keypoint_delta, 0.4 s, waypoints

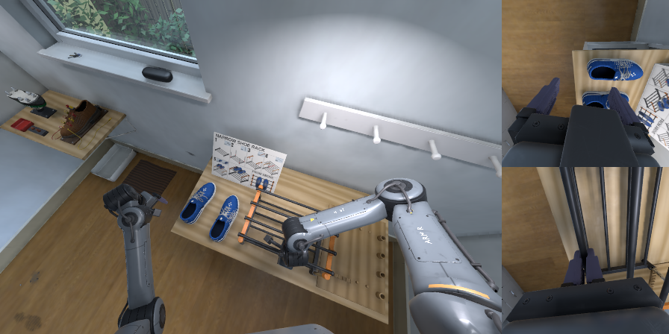R 138 799 -6, 0 100 0, 36 0 93, 11. L -407 720 151, 0 100 0, 52 0 85, 94. Base. Camera 1790, 0 89 45, 100 0 0

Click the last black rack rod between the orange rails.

R500498499493501484507501519 L500500500 B500500500
